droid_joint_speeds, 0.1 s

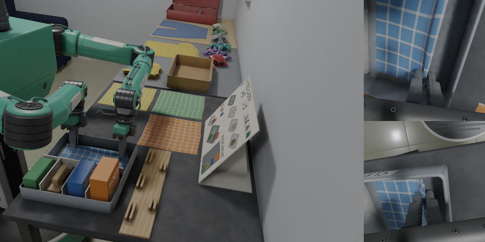R joints 95 20 -106 130 -93 91 -78, 357 -77 829, 4 -25 -97, -14 96 -26, 8. L joints 84 18 -91 98 84 -73 88, 547 -57 830, 3 -25 -97, -13 96 -26, 8. Torso joints 534. Base. Camera 911 -823 1523, -16 83 -53, 96 26 11

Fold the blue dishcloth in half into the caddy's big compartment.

[0.00, 0.00, 0.00, 0.00, 0.00, 0.00, 0.00, 0.79, 0.00, 0.00, 0.00, 0.00, 0.00, 0.00, 0.00, 0.79, 0.000, 0.000, 0.000, 0.00]
